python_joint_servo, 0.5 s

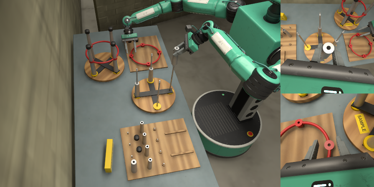R joints 72 53 -84 53 -48 76 -94, 698 -431 57, 8 70 -71, 99 -12 -1, 49. L joints 114 23 -93 117 68 -73 -101, 560 -39 347, 66 -27 -71, -38 -93 0, 28. Torso joints 557. Base. Camera 1021 787 1172, -19 -59 -79, -95 30 0
right.servo_j([1.261, 0.918, -1.462, 0.922, -0.831, 1.329, -1.644])
right.gripper.move(0.049)
left.servo_j([1.981, 0.403, -1.632, 2.042, 1.178, -1.274, -1.767])
left.gripper.move(0.028)
torso.move(0.557)
base.move(0.000, 0.000, 0.000)

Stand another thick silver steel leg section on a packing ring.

left.servo_j([1.921, 0.397, -1.678, 2.073, 1.082, -1.259, -1.713])
left.gripper.move(0.000)
